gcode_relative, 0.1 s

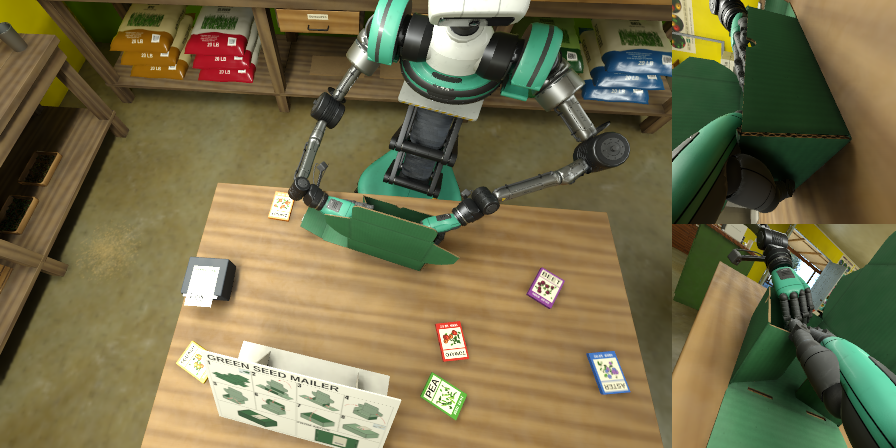R 545 -119 793, -7 48 -88, 11 88 47, 26, tips 49 106 75, 27 141 100, 4 153 102, -17 145 97, -41 123 85. L 567 105 807, 65 0 -76, -17 97 -14, 5, tips 9 -33 124, 20 -52 123, 4 -56 124, -12 -58 121, -28 -61 109. Base. Camera 975 15 1778, -36 -18 -91, -37 93 -4

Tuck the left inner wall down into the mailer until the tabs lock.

T1 G91 G1 X0.0 Y0.0 Z0.0 A0.0 B0.0 C0.0 S28.0
T2 G91 G1 X0.2 Y0.3 Z2.1 A0.0 B0.0 C0.0 S0.4
T2 M100 (thumb) -0.4 2.1 0.5
T2 M100 (index) -0.2 -1.1 0.2
T2 M100 (middle) 0.5 -1.3 0.3
